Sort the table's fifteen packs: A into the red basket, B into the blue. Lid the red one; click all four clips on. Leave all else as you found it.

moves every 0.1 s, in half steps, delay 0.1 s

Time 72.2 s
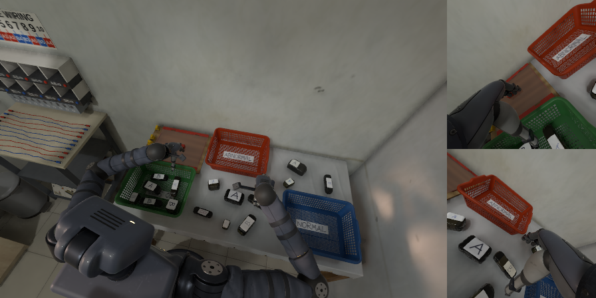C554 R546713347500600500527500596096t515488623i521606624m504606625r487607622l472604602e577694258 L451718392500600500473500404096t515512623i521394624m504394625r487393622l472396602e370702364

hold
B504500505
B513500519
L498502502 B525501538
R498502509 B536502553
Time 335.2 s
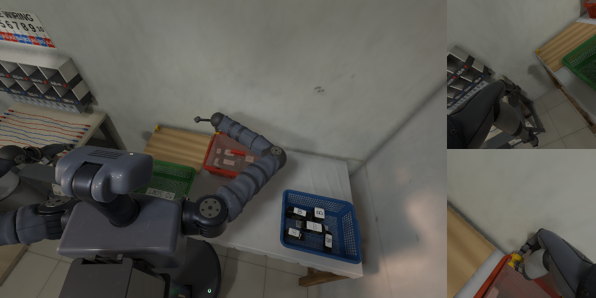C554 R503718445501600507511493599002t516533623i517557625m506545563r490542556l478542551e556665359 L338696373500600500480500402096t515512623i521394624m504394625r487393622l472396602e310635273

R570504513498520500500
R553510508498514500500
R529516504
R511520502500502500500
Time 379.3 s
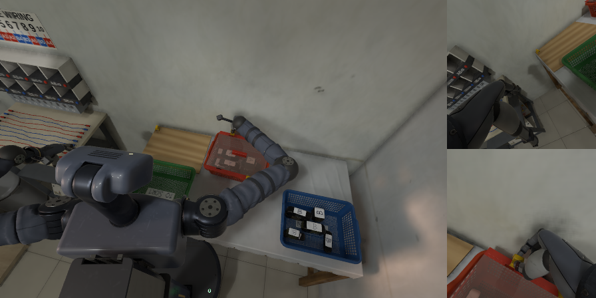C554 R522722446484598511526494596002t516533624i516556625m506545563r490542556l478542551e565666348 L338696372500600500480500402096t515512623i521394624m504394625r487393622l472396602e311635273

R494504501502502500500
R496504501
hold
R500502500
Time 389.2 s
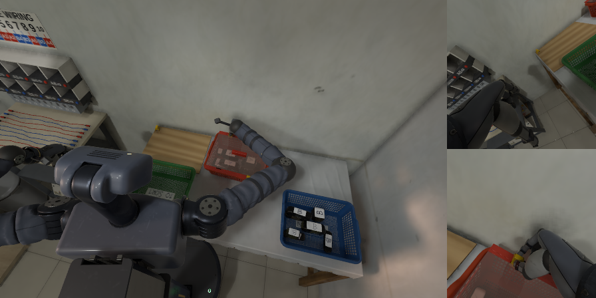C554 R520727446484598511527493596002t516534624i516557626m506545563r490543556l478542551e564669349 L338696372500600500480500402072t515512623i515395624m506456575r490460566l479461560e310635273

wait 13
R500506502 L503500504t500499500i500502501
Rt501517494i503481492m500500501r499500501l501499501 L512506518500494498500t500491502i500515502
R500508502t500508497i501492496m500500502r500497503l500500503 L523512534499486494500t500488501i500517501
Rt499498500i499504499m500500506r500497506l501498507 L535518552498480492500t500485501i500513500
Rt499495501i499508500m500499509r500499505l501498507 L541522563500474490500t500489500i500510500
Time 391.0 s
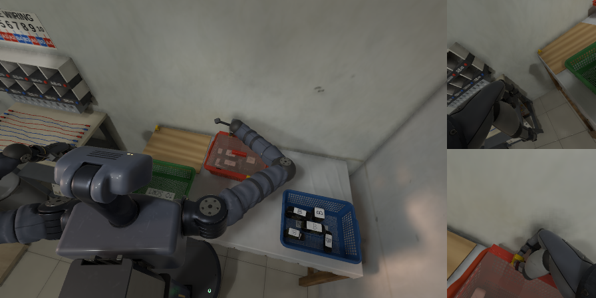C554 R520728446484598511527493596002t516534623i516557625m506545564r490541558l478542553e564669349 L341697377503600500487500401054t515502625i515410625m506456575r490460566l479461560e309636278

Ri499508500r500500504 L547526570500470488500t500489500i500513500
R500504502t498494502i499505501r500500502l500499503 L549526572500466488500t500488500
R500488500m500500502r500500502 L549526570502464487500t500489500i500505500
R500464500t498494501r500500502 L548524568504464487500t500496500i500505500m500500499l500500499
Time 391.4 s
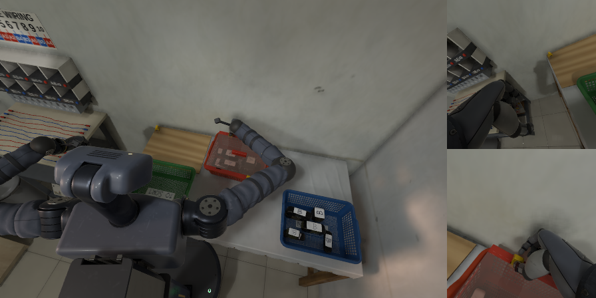C554 R520727446485598511527493596008t515531624i515565625m506544573r490540563l479539559e564669349 L351703392512599501510500400033t515488625i515423625m506456575r490460566l479461560e302651297

R500436500t500498500i500499500r500500502 L545522562504464487500t501484497i502520496m500500497r500500498l501499498
R501420496t500501500m500500501r500500502 L544522558506464487500t500498500i500501500m501500500r500500499l501500500
R505410485500494498500t501502500e512464487 L542522557506466487500m500500501r500500501
R511406471497488496500e518458478 L542522557506466489500i499489502r500500501l500500501
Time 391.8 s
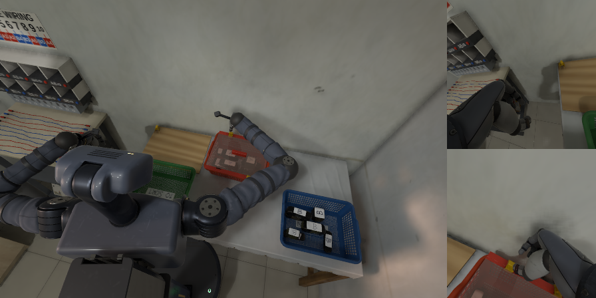C554 R520714445485598511527493596011t514528625i515564626m506544574r490540566l479539560e565666348 L361708405521597508536500407019t516478624i516432625m507457573r490460565l479461559e305672317

R516416448497484495500 L542522557508464488500e542562575
R522432426495484495500 L544522557508464488500
R528450413495482495500 L543520555508466490500
R530468404495480495500 L543522553510466490500
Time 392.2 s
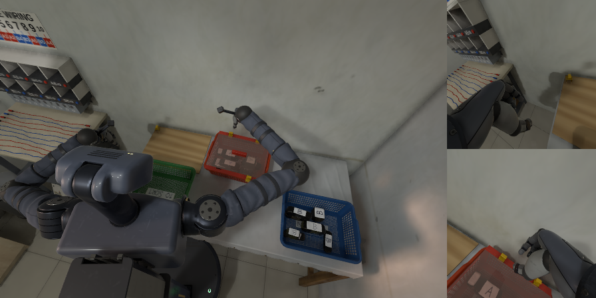C554 R524697433487599508516494599010t515529625i515564626m506544574r490540566l479539560e570658339 L371712418527594519559500419027t515482625i515424626m506456574r490460566l479461560e313685333

R531484400496480493500 L542522555510466490500
R533492398496480493500 L542522555511464492500
R533498398495480493500 L544522557511464492500
R533500398495480493500 L546522556513466491500
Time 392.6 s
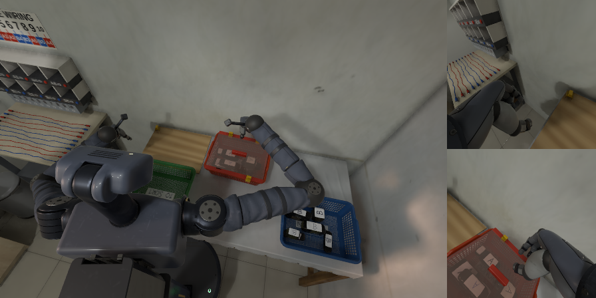C554 R531693411492600504501496600010t515529625i515564626m506544574r490540566l479539560e578658320 L380717431527591533578500437027t515482625i515424626m506456574r490460566l479461560e326696346

R531502398496480493500 L546524556513466493500e573526551
R531502398497480495500 L546524558513464495500e580520551
R528500407497484495500 L547524562513464495500e585518548
R526500417497486495500e490512410 L549526564513466495500e593514547
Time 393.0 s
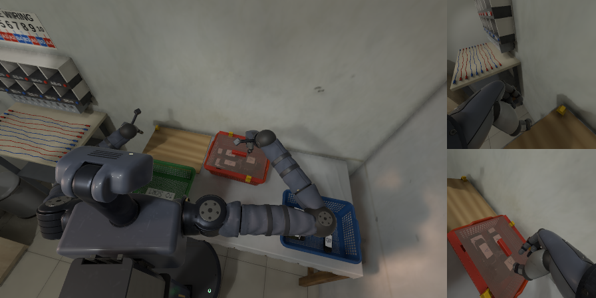C554 R538693390497600501487498599010t515529625i515564626m506544574r490540566l479539560e580659297 L389722444521586547591500459027t515482625i515424626m506456574r490460566l479461560e342702357

R523502430497488496500 L552526567513466495500e599506546
R517504444498492498500 L554528567514466497500
R513510461500494498500 L549536564514468497500
R507516476 L544542557512472498500
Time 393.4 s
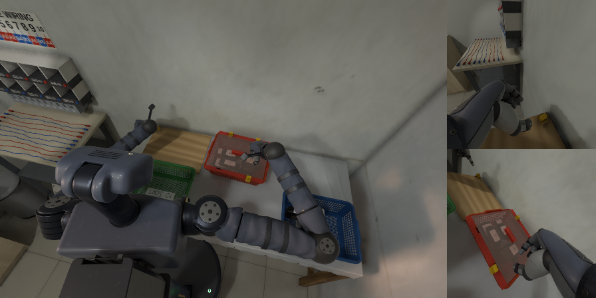C554 R542694376500600501480499598010t515529625i515564626m506544574r490540566l479539560e577661280 L400727459510580559599500483027t515482625i515424626m506456574r490460566l479461560e364703367

R502512489 L531546541508480500500
L517548523506488501500
R500500500 L506542511
L501530504
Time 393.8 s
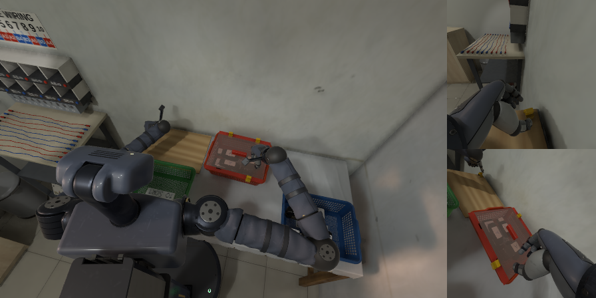C554 R543696374500600501479499598010t515529625i515564626m506544574r490540566l479539560e576661276 L406737466502577564600500497027t515482625i515424626m506456574r490460566l479461560e382703371

L500516500
hold
hold
hold
hold
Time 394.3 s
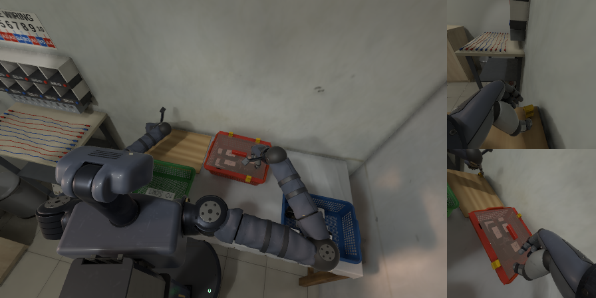C554 R543696373500600501479500598010t515529625i515564626m506544574r490540566l479539560e576661276 L406740467502576564600500496027t515482625i515424626m506456574r490460566l479461560e383703370

L494506511500498500500t500493500i500506500
L492512522500494500500
L493518524500494500500t500494500i500506500
L496522519t500495500i500506500
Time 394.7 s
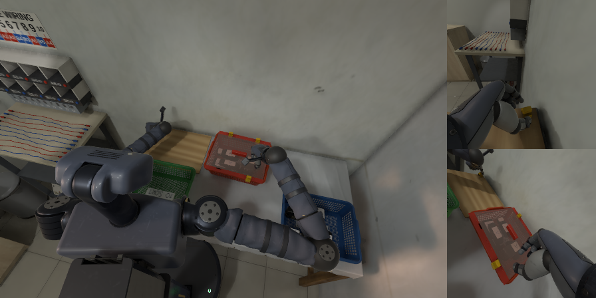C554 R543696373500600501479499598010t515529625i515564626m506544574r490540566l479539560e576661276 L405742470500577564600500499019t515476625i515429626m506456574r490460566l479461560e386702371

L496520511500498500500t500495500i500506500
L498516502t500495500i500507500
L498508500t500495500i500507500
L500504500t499495500i500507500
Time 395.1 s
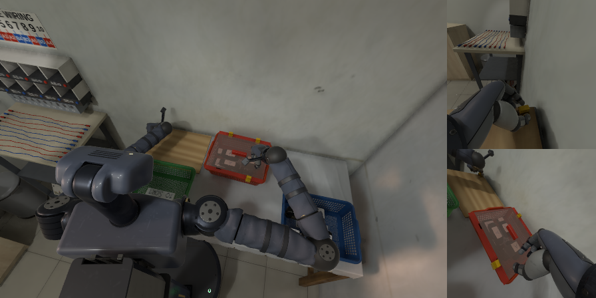C554 R543696373500600501479499598010t515529625i515564626m506544574r490540566l479539560e576661276 L404746472500577564600500500009t515471625i516436626m506456574r490460566l479461560e391700372

L500500500t500495500i501507500
Lt500495500i501507500
Lt500494500i501506500
Lt500495498i501507497
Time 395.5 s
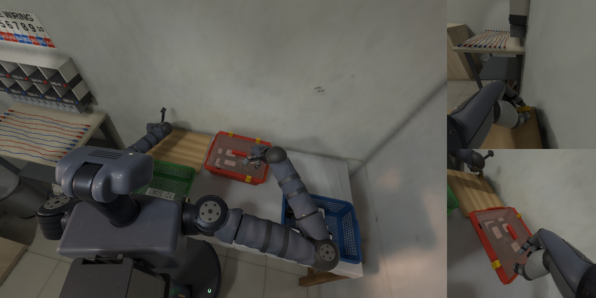C554 R543696373500600501479499598010t515529625i515564626m506544574r490540566l479539560e576661276 L404746472500577564600500500002t515467625i516442627m506456574r490460566l479461560e391700372

Lt501489496i502513495m500500498r500500498l500500498
Lt502483493i503518492m500500497r500500497
Lt502481493i503518492m500500497r500500497l501500497
Li503519492m500500497r500500497
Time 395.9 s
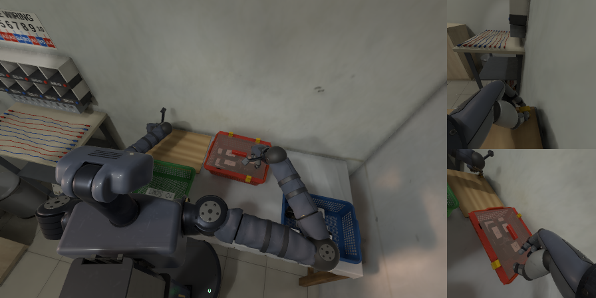C554 R543696374500600501479500598010t515529625i515564626m506544574r490540566l479539560e576661276 L404746472500577564600500500001t516466624i517444626m506456572r490460564l479461558e391700372

L500496500t501482494m500500497r500500497l501499497
L500480500m500500497r500500497
L500460500
L502438498500502500500t501487496i502515495m500500497r500500497l500500498e471486508
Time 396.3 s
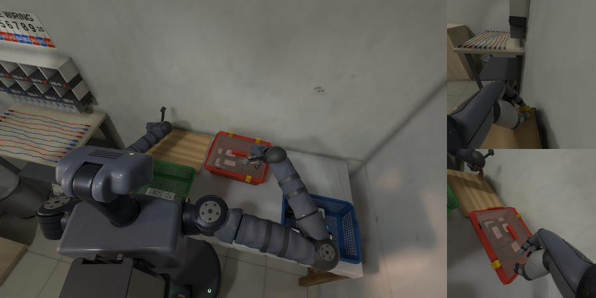C554 R543696374500600500479500598010t515529625i515564626m506544574r490540566l479539560e576661276 L404743472500577564600500500000t515465624i517443626m506456568r490460561l479460555e390700372

L507426493500506500500t500492498i501510497m500500497l500500498
L522420477500518500500t500491497i501512496m500500497r500499497l500500498
L539424462500528500500t501489497i502513495m500500497l500499498
L551436449500534500500t501487496i502515495m500499498
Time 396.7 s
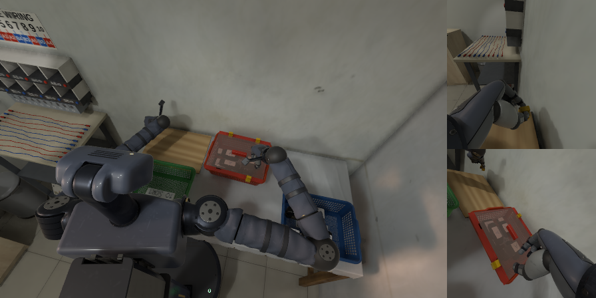C554 R543696374500600500479500598010t515529625i515564626m506544574r490540566l479539560e576661276 L408728468506577564600500491001t515466624i516444626m506456565r491459558l479460552e383699373

L562454441500536500500t502485495i503516494m500499498r499499499
L565474438500536500500t502483494i503517493l500499499e469514488
L566486440500536500500t502481493i504519492r499499499
L564494442498538500500r500498499
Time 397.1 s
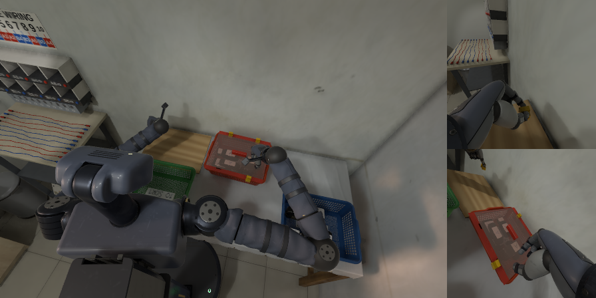C554 R543696373500600500479500598010t515529625i515564626m506544574r490540566l479539560e576661276 L422719456522576561594501466001t515466624i516444626m506455563r490458556l478458551e374702370

L564498442498538500500t502482494
L560500443500538500500t505484495i494519491
L558500444502538500500t508489497i492517492e482510489
L558502446500538500500t510494499i493511495e484506493
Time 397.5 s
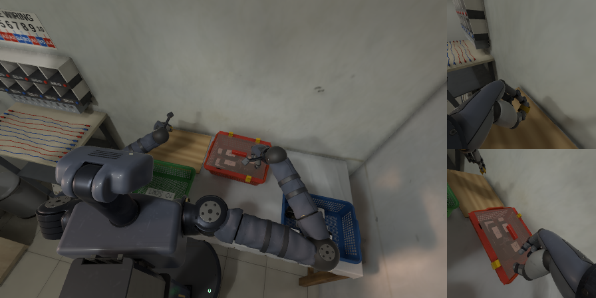C554 R543696373500600500479500598010t515529625i515564626m506544574r490540566l479539560e576661276 L435718443537577552581501441000t509462623i521445626m506455563r490457556l478458551e370706367

L559500447500538500500t510492498i500508497e491504494
L557500448500536500500t507488496e493506493
L557500448500536500500e495504495
L559500447500538500500t502488497i501510497
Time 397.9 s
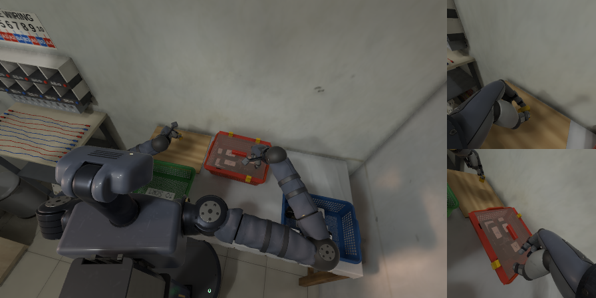C554 R543696374500600501479499598010t515529625i515564626m506544574r490540566l479539560e576661276 L448718431550577541562502421002t518466625i516444626m506455563r490457556l478458551e368707366

L559500447500538500500t501488497
L559500447500538500500
L561500447500538500500i502511496
L561500447500536500500e507496505
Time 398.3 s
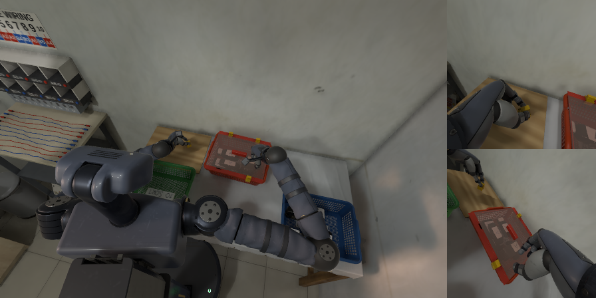C554 R543696373500600501479500598010t515529625i515564626m506544574r490540566l479539560e576661276 L462718419559577526538502407002t517466625i516443626m506455563r490457556l478458551e368708365

L562498445500536500500e509496506
L564498444500538500500t501487496i502512496e514496507
L566500442500538498500e520498506
L568500440502536498500i502513496e526496507
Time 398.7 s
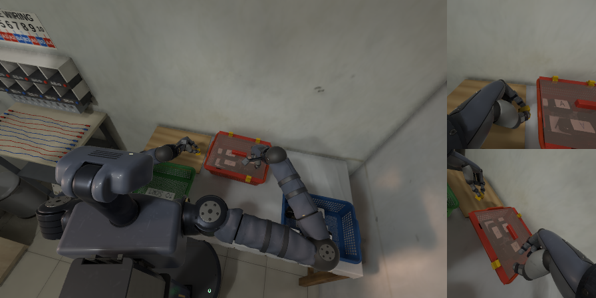C554 R543696373500600500479500598010t515529625i515564626m506544574r490540566l479539560e576661276 L476718406563577509511503401002t517466625i516444626m506455563r490457556l478458551e371707366

L569500439502534500500t501486495i502514495
L566500442500532500500t501485495i502515495
L557500450500528500500t502485495
L547504460500522500500
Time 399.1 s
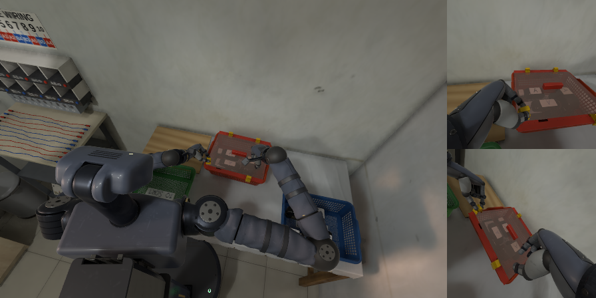C554 R543696373500600501479499598010t515529625i515564626m506544574r490540566l479539560e576661276 L490718393564577493486503401001t516466625i516444626m506455563r490457556l478458551e377707368

L537510468500516500500
L519518482500510500500
L507520493
L500514500
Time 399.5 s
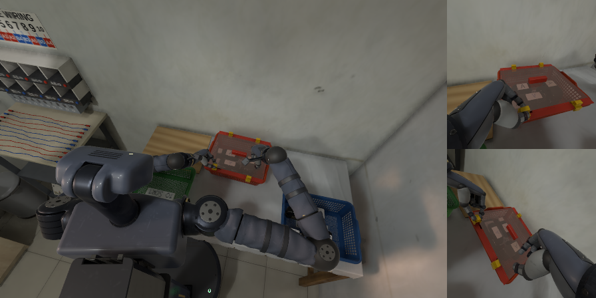C554 R543696373500600501479499598010t515529625i515564626m506544574r490540566l479539560e576661276 L497721387563577487476503403001t516466625i516444626m506455563r490457556l478458551e382707367

hold
L498500500
hold
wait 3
L502500500e499494504
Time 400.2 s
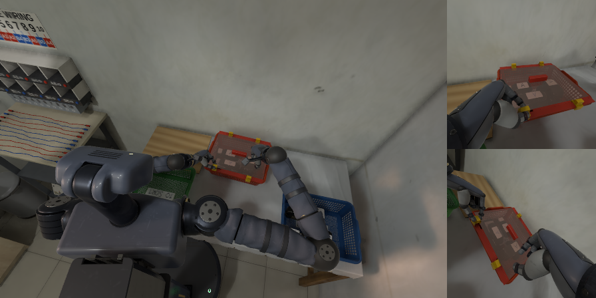C554 R543696373500600501479499598010t515529625i515564626m506544574r490540566l479539560e576661276 L497722387563577487476503403001t516466625i516444626m506455563r490457556l478458551e382708367

L506500499500502498500
L510502498
L512504498502502500500
L510502498502502500500
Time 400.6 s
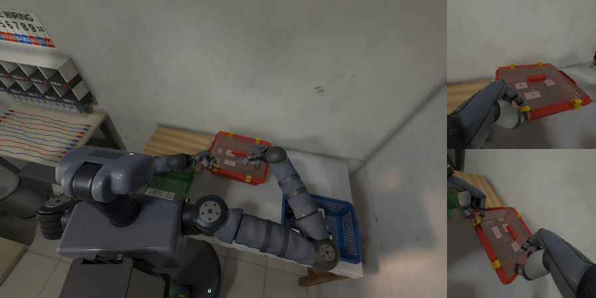C554 R543696374500600501479499598010t515529625i515564626m506544574r490540566l479539560e576661276 L498722387563576486475503403001t516466625i516444626m506455563r490457556l478458551e382708367

L510502498
L510502498500502498500
L511502496
L507502496502502498500
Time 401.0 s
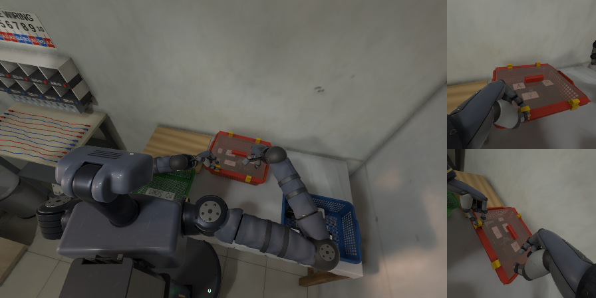C554 R543696373500600501479499598010t515529625i515564626m506544574r490540566l479539560e576661276 L500723386564576486474504404001t516466625i516444626m506455563r490457556l478458551e384708367

L504500499t501485495
L500502502500500500500
L500504500
L498510500
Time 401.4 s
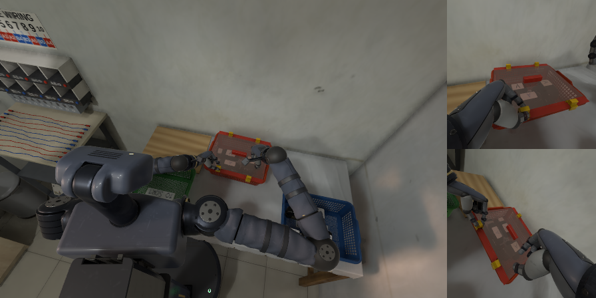C554 R543696373500600501479499598010t515529625i515564626m506544574r490540566l479539560e576661276 L501723386564576486473505404001t515466625i516444626m506455563r490457556l478458551e385709367

L498512500
L500514500t502484494i503517493
L500500500500500500500t502482494i504519492
hold
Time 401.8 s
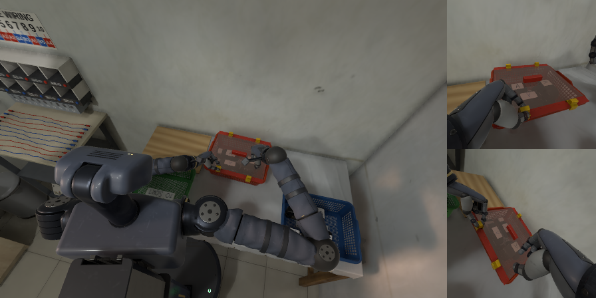C554 R543696373500600501479499598010t515529625i515564626m506544574r490540566l479539560e576661276 L501724386565575486473505404001t516466624i516444626m506455563r490457556l478458551e385709366

hold
Lt503482494i495518492
Lt506483494i494518491
hold
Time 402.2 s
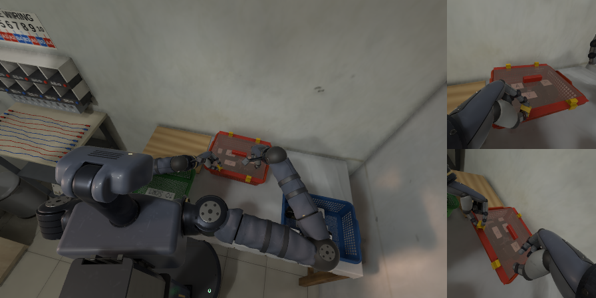C554 R543696373500600501479499598010t515529625i515564626m506544574r490540566l479539560e576661276 L501724386565575486473505404000t512463624i526447626m506455563r490457556l478458551e385709366

Lt509484494
Lt509482494i503518493
hold
L500502500498500502500
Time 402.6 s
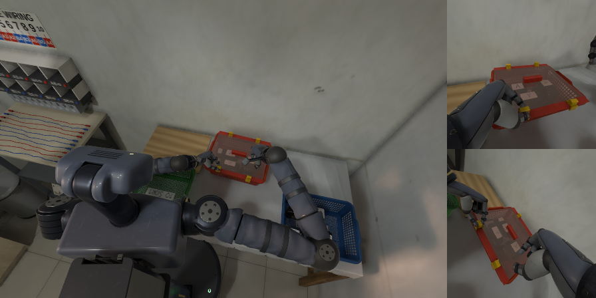C554 R543696373500600501479499598010t515529625i515564626m506544574r490540566l479539560e576661276 L501723386565575486473505404001t515466625i516445626m506455563r490457556l478458551e385709366

L500500502499498504500
hold
L500502500
L500504500t503480493i503516493
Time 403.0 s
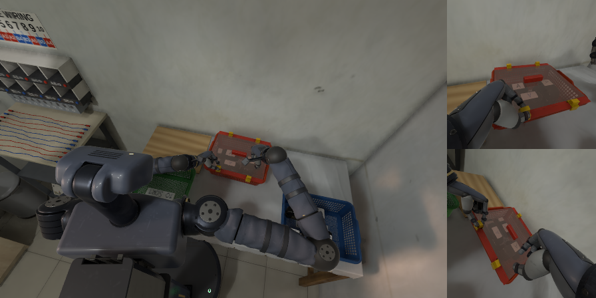C554 R543696373500600501479499598010t515529625i515564626m506544574r490540566l479539560e576661276 L501723386563576486474504404001t517466625i516445626m506455563r490457556l478458551e385709367

L500508498
L500512500
L500516500
L500500500500500500500
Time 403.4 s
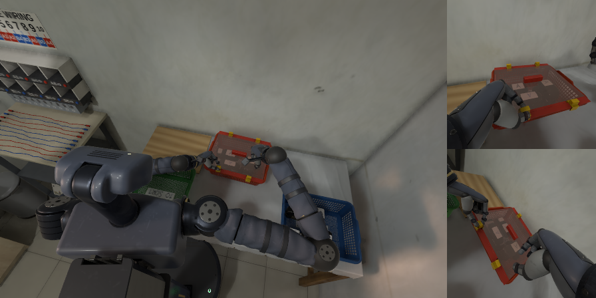C554 R543696373500600501479499598010t515529625i515564626m506544574r490540566l479539560e576661276 L501724386564576487474505404002t517467625i516445625m506455563r490457556l478458551e385709366

hold
hold
hold
hold
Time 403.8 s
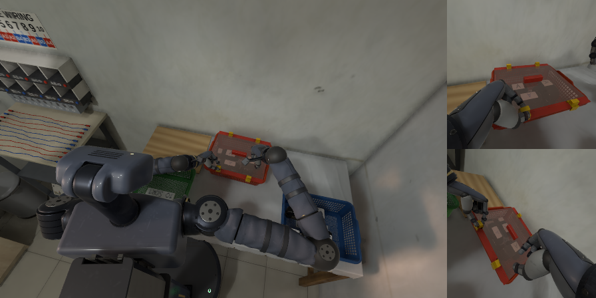C554 R543696373500600500479500598010t515529625i515564626m506544574r490540566l479539560e576661276 L501723386564576487474505404001t517466625i516445626m506455563r490457556l478458551e385709366

hold
L500500500498500500500
L498500498
L497500496498502500500
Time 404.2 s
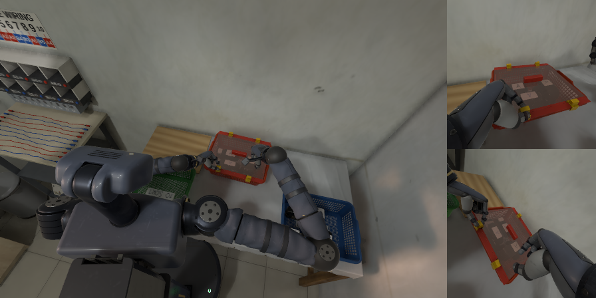C554 R543696373500600501479499598010t515529625i515564626m506544574r490540566l479539560e576661276 L501723386564576486474504404001t517466625i516445626m506455563r490457556l478458551e385709366

L499500496
hold
L500502500t502481493
L500506500
L500510500
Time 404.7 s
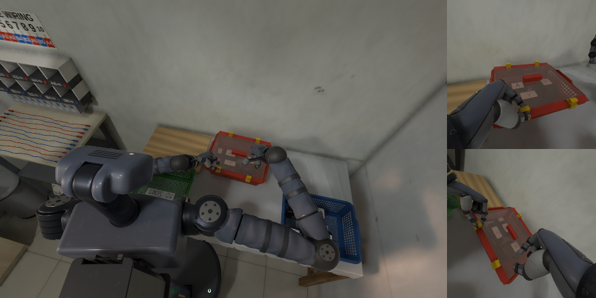C554 R543696373500600501479499598010t515529625i515564626m506544574r490540566l479539560e576661276 L501724386563576485473504404001t516466625i516445626m506455563r490457556l478458551e385709366

L500510500
L498512500
L500516500
L502500500
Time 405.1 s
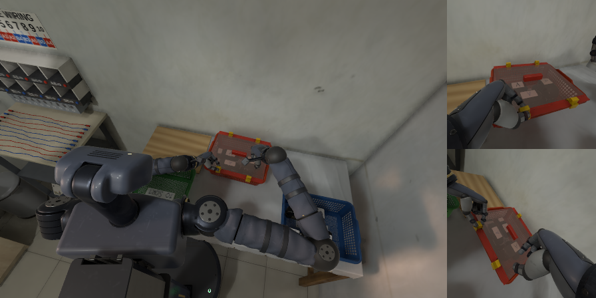C554 R543696373500600501479499598010t515529625i515564626m506544574r490540566l479539560e576661276 L501725386564576485473504404001t517466625i516444626m506455563r490457556l478458551e385710366

hold
hold
hold
hold
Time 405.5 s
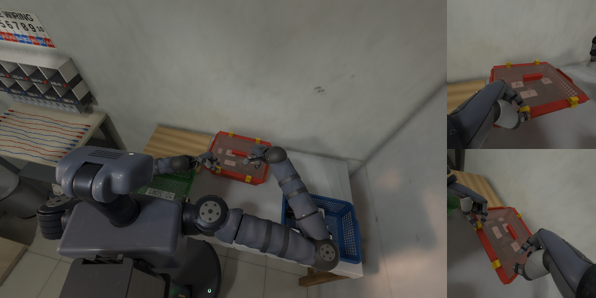C554 R543696373500600501479499598010t515529625i515564626m506544574r490540566l479539560e576661276 L501725386563576485473504404001t516466625i516444626m506455563r490457556l478458551e385710366

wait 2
L500498502502500500500
L501498504
hold
L499500504502498498500
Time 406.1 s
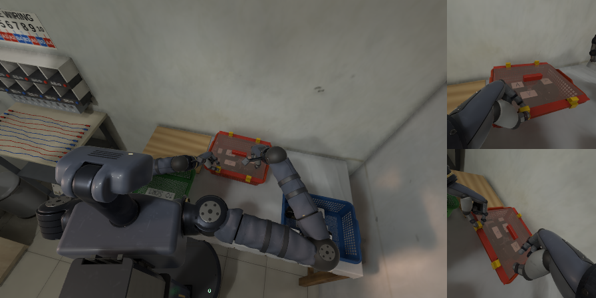C554 R543696373500600501479499598010t515529625i515564626m506544574r490540566l479539560e576661276 L501725386563576485473504404001t516466625i516444626m506455563r490457556l478458551e385710366

L498504502
L500508502
L500510502
L500512502t501481493
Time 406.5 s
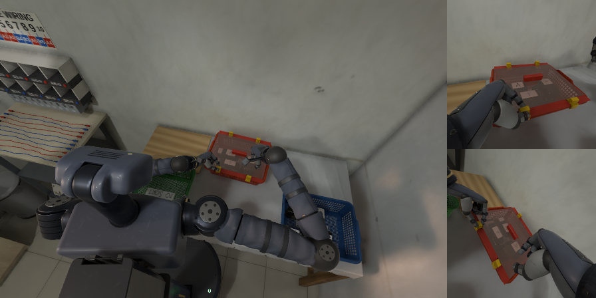C554 R543696373500600501479499598010t515529625i515564626m506544574r490540566l479539560e576661276 L501725386564575486473505404001t516466625i516444626m506455563r490457556l478458551e385710365

L500512502
L500512502
L498512502
L498510502
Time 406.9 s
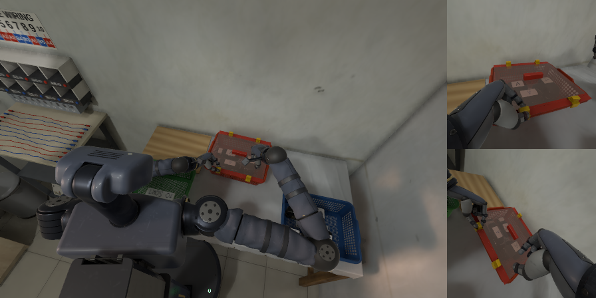C554 R543696373500600501479499598010t515529625i515564626m506544574r490540566l479539560e576661276 L501727386564575486473505404001t515466625i516444626m506455563r490457556l478458551e385711365

L498510502
hold
hold
L498512502t502480493i503518493
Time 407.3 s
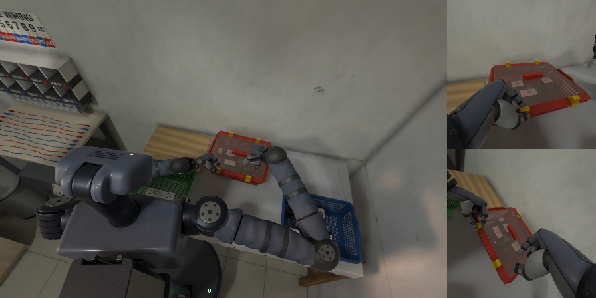C554 R543696373500600501479499598010t515529625i515564626m506544574r490540566l479539560e576661276 L501727386565575486473506404001t515466625i516444626m506455563r490457556l478458551e385712364

L498514502t502479493
L498520502
L498526502
L498528502t502479492
Li504520492
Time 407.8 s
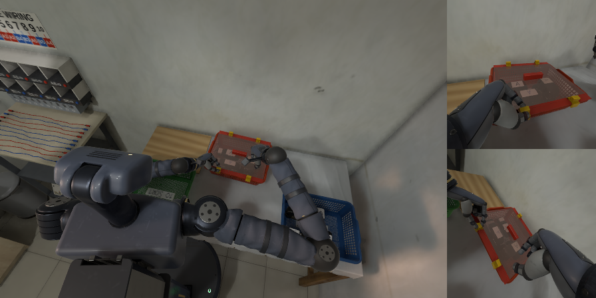C554 R543696373500600501479499598010t515529625i515564626m506544574r490540566l479539560e576661276 L501728386565574487473506404001t516466625i516445626m506455563r490457556l478458551e384712364

L500526502
hold
L500518500
L500510500
L500504500
L500500500
